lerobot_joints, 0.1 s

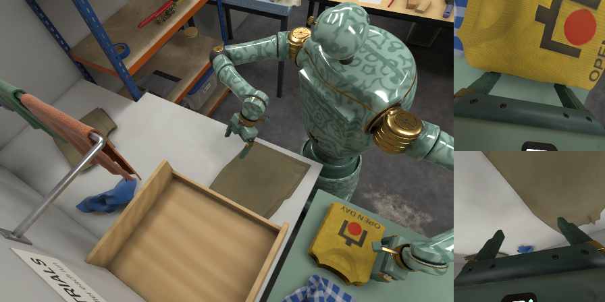R joints 99 30 -89 126 95 -114 130, 488 -81 132, 49 1 -87, -3 100 0, 110. L joints 107 121 -107 124 118 -85 -33, 276 491 51, 14 -21 -97, -85 -53 0, 110. Torso joints 228. Base. Camera 667 456 999, -14 -52 -85, -89 44 -12
{"right_j1.pos": 99.4, "right_j2.pos": 30.2, "right_j3.pos": -88.7, "right_j4.pos": 125.9, "right_j5.pos": 95.2, "right_j6.pos": -114.1, "right_j7.pos": 130.0, "right_grip.pos": 100, "left_j1.pos": 106.7, "left_j2.pos": 121.3, "left_j3.pos": -106.7, "left_j4.pos": 123.5, "left_j5.pos": 117.8, "left_j6.pos": -84.8, "left_j7.pos": -33.5, "left_grip.pos": 100, "t1.pos": 227.6, "forward.pos": 0.0, "left.pos": 0.0, "turn_left.pos": 0.0}

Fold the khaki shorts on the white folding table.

{"right_j1.pos": 99.4, "right_j2.pos": 30.2, "right_j3.pos": -88.7, "right_j4.pos": 125.9, "right_j5.pos": 95.2, "right_j6.pos": -114.0, "right_j7.pos": 130.0, "right_grip.pos": 100, "left_j1.pos": 106.5, "left_j2.pos": 120.7, "left_j3.pos": -106.8, "left_j4.pos": 124.1, "left_j5.pos": 117.3, "left_j6.pos": -84.3, "left_j7.pos": -32.6, "left_grip.pos": 100, "t1.pos": 227.6, "forward.pos": 0.2, "left.pos": 0.1, "turn_left.pos": 0.0}
